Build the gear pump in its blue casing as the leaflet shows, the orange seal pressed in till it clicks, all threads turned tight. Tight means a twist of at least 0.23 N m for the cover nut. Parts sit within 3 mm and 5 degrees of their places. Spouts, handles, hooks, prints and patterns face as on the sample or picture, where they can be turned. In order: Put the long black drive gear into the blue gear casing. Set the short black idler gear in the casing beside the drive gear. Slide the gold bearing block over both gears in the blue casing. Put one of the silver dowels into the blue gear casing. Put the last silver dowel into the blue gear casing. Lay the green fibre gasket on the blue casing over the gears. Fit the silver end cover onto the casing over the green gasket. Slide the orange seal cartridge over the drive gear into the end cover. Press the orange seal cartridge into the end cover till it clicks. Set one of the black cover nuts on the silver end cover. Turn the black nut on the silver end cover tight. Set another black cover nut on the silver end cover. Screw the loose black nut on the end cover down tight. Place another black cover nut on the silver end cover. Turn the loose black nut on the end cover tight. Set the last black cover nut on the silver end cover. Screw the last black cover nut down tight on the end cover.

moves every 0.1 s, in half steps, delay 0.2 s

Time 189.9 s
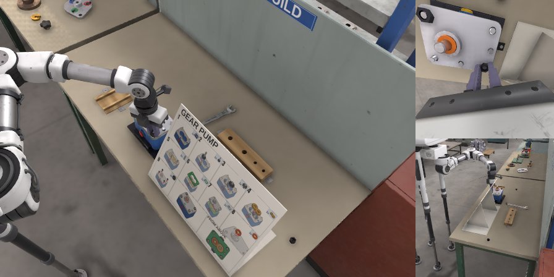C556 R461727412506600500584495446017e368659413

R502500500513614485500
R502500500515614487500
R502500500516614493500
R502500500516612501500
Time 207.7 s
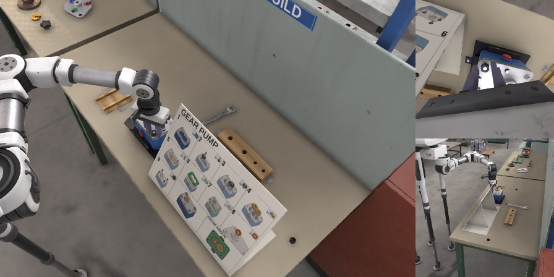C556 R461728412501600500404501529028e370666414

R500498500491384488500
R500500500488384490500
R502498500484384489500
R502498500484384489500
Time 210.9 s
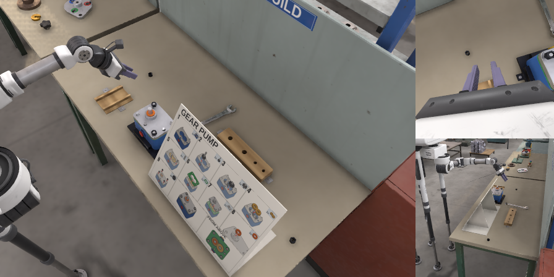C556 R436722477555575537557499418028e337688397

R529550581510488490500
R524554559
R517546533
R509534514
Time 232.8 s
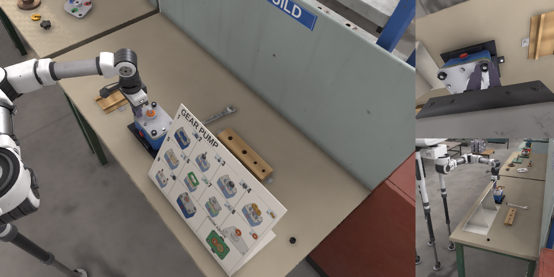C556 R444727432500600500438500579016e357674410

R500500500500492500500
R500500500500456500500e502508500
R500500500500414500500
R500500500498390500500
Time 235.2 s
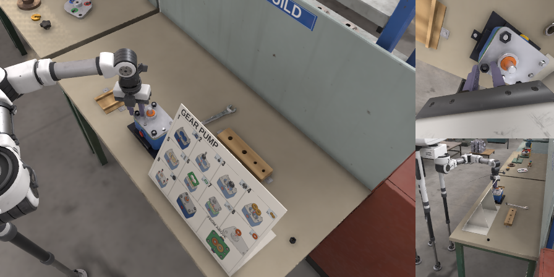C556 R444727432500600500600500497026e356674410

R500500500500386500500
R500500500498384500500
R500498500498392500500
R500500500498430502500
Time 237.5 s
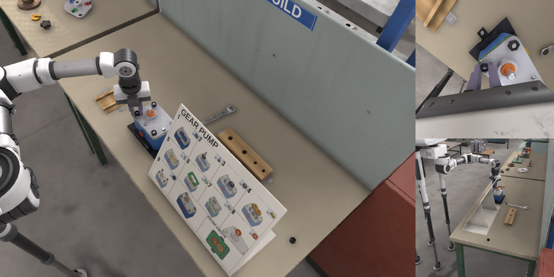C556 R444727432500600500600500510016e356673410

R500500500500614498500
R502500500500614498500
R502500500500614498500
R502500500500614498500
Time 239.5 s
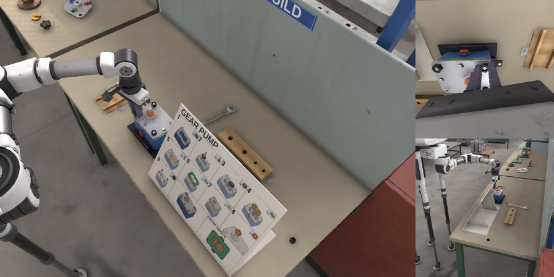C556 R444727432499600500429500570016e357673410

Re502516500
R500500500500500500500e500516500
hold
hold
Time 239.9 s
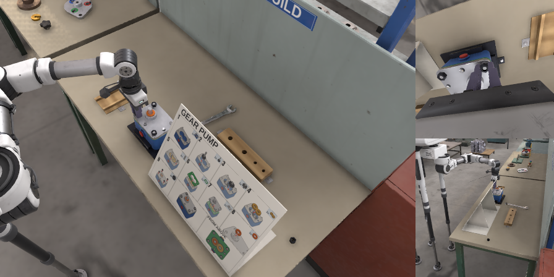C556 R444727432500600500438500579016e357673410

R500500500500500500510
hold
hold
hold
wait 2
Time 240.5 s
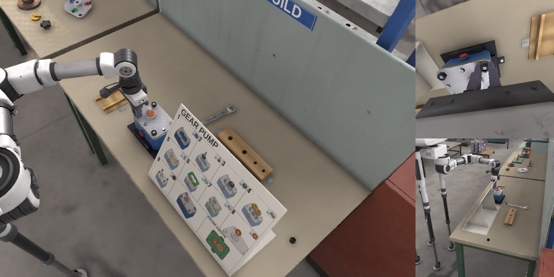C556 R444727432500600500438500579016e357675410

R500500500500492500500
R500500500500456500500
R500500500500414500500
R500500500500392500500
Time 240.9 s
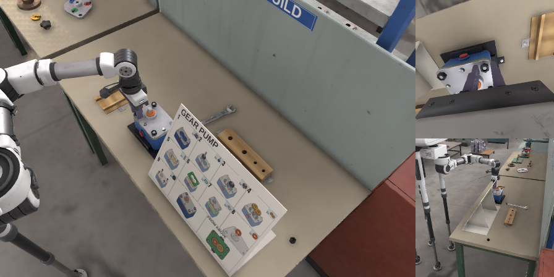C556 R444727432500600500437500577026e357675410

R500500500500386500500e502504500
R500500500500386500500
R500500500498386500500
R500500500498386500500
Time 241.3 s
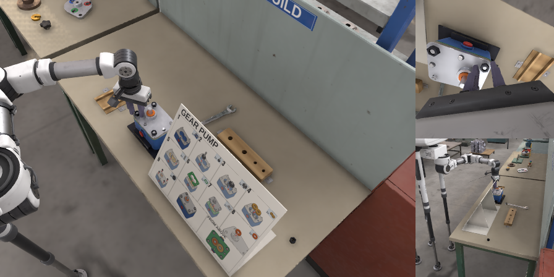C556 R444727432500600500402500521026e356674410

R500500500498384502500
R500500500500384502500
R500500500500386500500
R500500500500386500500
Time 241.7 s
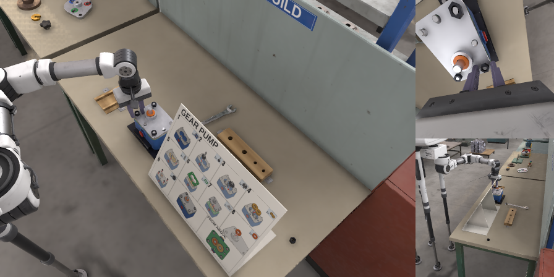C556 R444727432500600500412500453026e357674410

R500500500500386500500
R500500500500386500500
R500500500500386500500
R500500500498384500500
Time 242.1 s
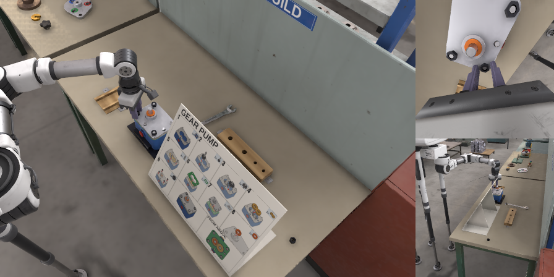C556 R444727432500600500483500401026e356673410

R500500500498384500500
R500500500500386502500
R500500500500386502500
R502500500500386500500
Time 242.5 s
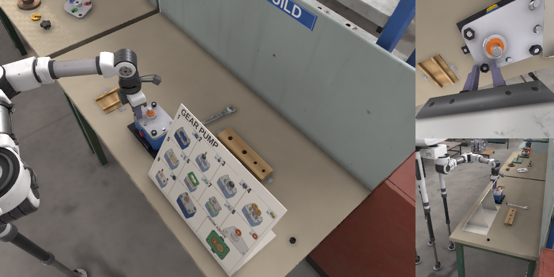C556 R444727432500600500560500420026e356671410

R500500500500386500500
R500500500500386500500
R500500500500384500500
R500500500498384500500
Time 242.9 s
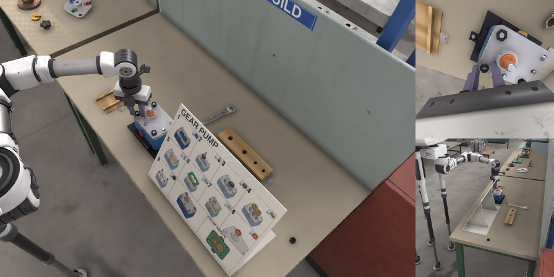C556 R444727432500600500597500477026e356669410

R500500500498386500500
R500500500500386500500
R500500500500394502500
R500500500500430502500
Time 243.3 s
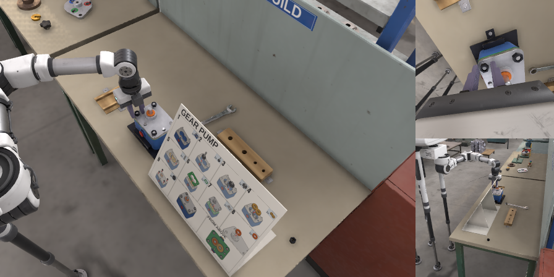C556 R444727432500600500578500563026e356667410

R500500500
R500500500500494500500
hold
hold
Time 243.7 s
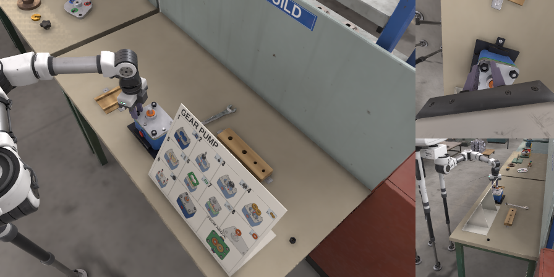C556 R444727432500600500538500593026e357665410

R500500500500502500486
hold
hold
hold
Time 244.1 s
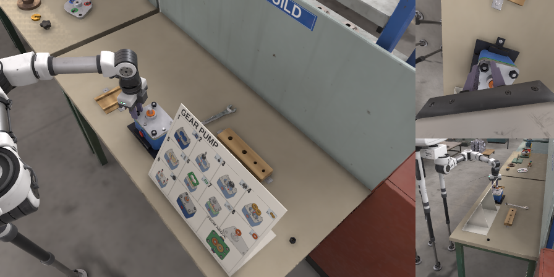C556 R444727432500600500537500593026e357665410

hold
hold
R500500500500506500496
R500500500500544498500
R500500500500586498500
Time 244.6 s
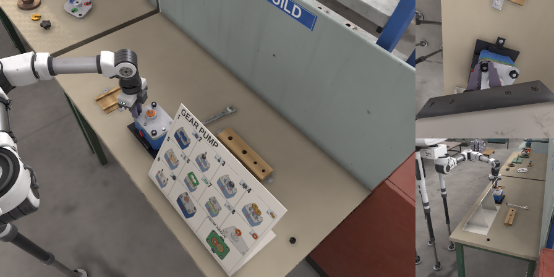C556 R444727432500600500538500593016e357665410

R500500500500610500500
R500500500500614500500
R500500500500614498500
R500500502500614498500
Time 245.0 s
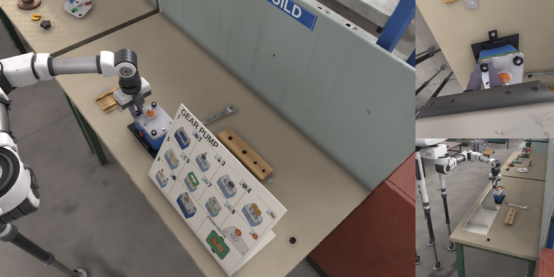C556 R444727432500600500583500556016e357666410

R500500502500614498500
R500500502502614498500
R502500500502614498500
R502500500500616498500
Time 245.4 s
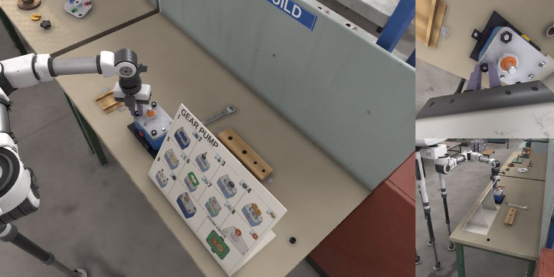C556 R444727432500600500598500479016e357667410

R502500500500616498500
R502500502500614498500
R502500500500614498500
R502500500500614498500
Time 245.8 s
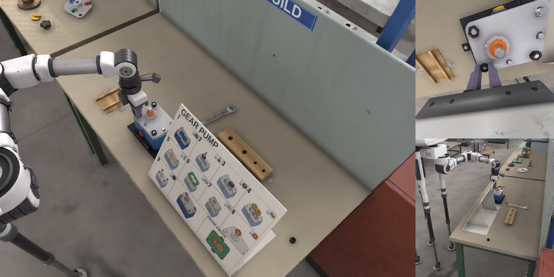C556 R444727432500600500553500415016e357668410

R502500500500616498500
R502500500500616498500
R502500500500614498500
R502500500500614498500
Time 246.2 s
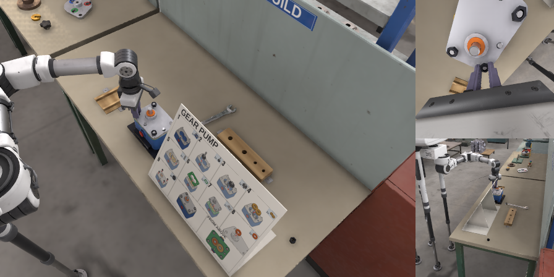C556 R444728432499600500475500403016e357669410

R502500500500616498500
R502500500500616498500
R502500500500614498500
R502500500500614498500
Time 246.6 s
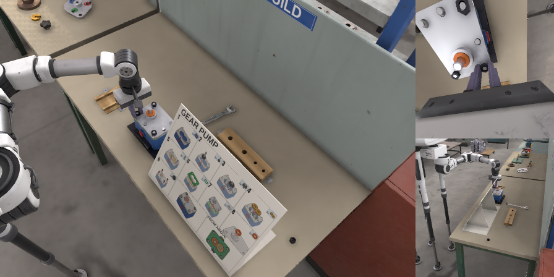C556 R444728432499600500413499451016e357670410

R502500500500614498500
R500500500500614498500
R500500500500616498500
R500500500500608498500
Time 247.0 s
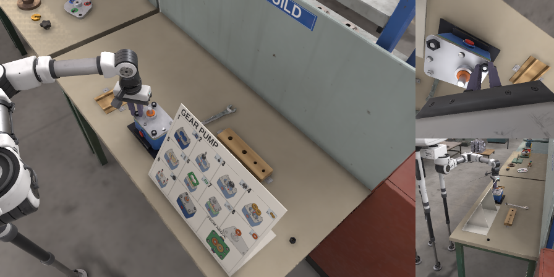C556 R444728432499600500404499529016e357670410

R500500500500570498500
R500500500500528498500
Re502532502
Re502530502
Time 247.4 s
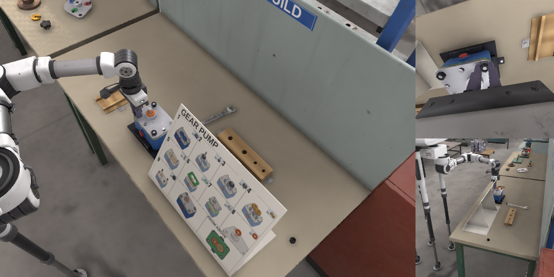C556 R444728432500600500438500578016e357671410

R500500500500500500500
Re502514500
hold
hold
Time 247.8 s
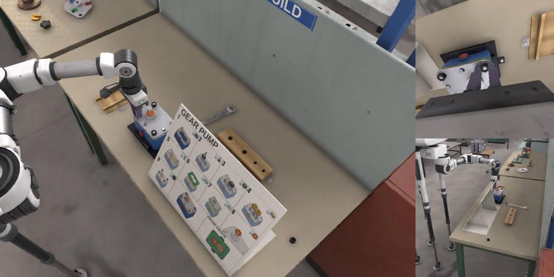C556 R444728432500600500438500579016e356674410

R500500500500500500510
hold
hold
hold
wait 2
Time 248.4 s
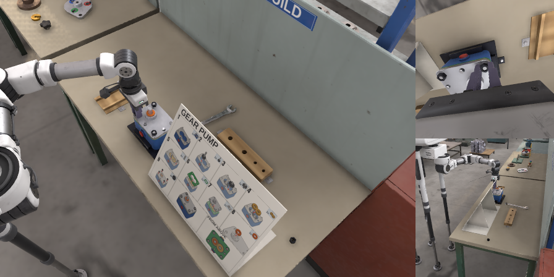C556 R444728432500600500438500579016e357675410

R500500500500492500500
R500500500500454500500
R500500500500414500500
R500500500500392500500
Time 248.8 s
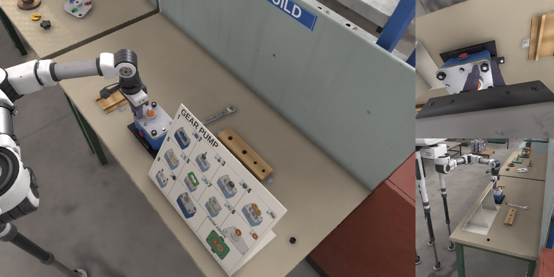C556 R444728432500600500435500576026e357675410

R500500500498386500500
R500500500498386500500
R500500500500386502500e500506500
R500500500500386502500
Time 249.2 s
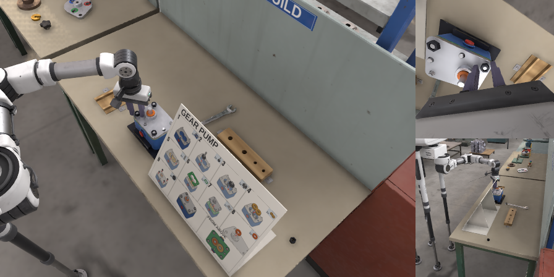C556 R444728432500600500401500511026e356674410

R500502500500384500500
R500502500500384500500
R500500500498386500500
R500500500498386500500
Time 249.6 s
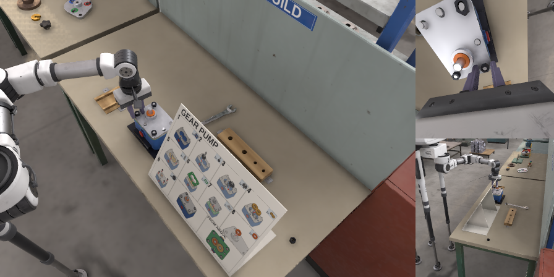C556 R444728432500600500423500436026e357675410

R500500500500386500500
R500500500500386502500
R500500500500386500500
R500500500500386500500e500506500
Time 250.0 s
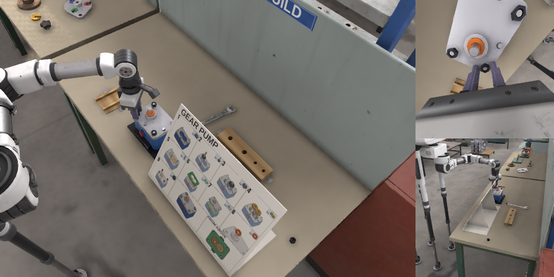C556 R444728432500600500493500400026e357675410

R500500500500384500500
R500500500498384500500
R500498500500386500500
R500500500500386502500
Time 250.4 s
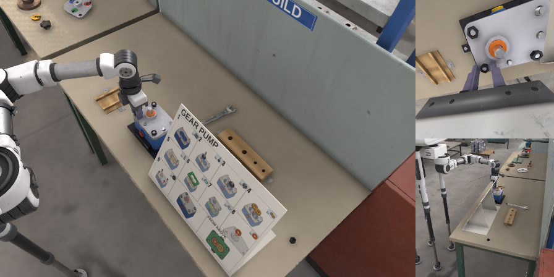C556 R444728432500600500567500426026e357675410

R500500500500386502500e500504500
R500500500498386500500
R500500500500386500500
R500502500500384500500
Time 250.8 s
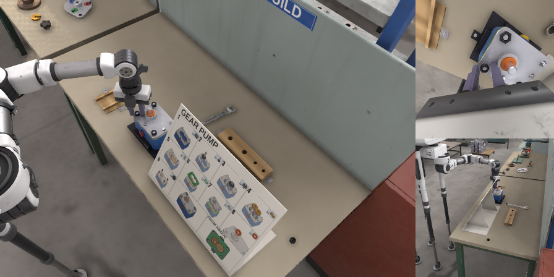C556 R444728432500600500600500497026e357675410

R500500500500386502500
R500500500498386500500
R500500500498392500500
R500500500500430500500
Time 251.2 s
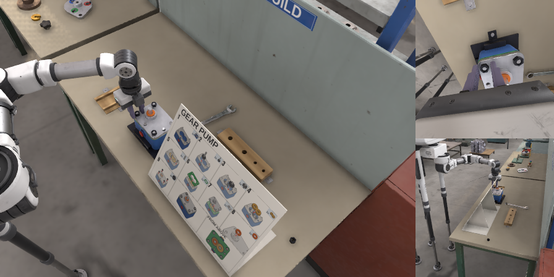C556 R444728432500600500572500570026e357675410

R500500500500472502500
hold
R500500500500500500500
R500500500500500500485
